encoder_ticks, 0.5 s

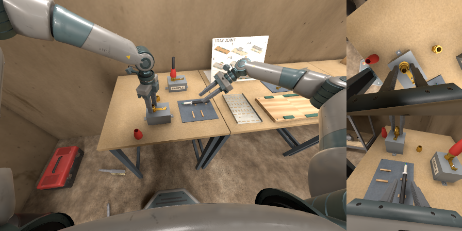R joints 84 52 -94 81 -48 64 -78, 658 -242 58, -3 71 -71, 100 4 0, 46. L joints 118 16 -127 105 -67 58 142, 569 61 90, 0 0 -100, 93 -36 0, 44. Torso joints 684. Camera 133 -9 544, 63 -6 -77, -9 -100 0
2999,2640,974,2973,1499,2773,1165,46,3393,2229,598,3238,1284,2705,3659,44,684

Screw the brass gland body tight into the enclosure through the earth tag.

2999,2640,974,2973,1499,2773,1166,46,3399,2224,589,3238,1291,2697,3728,44,684
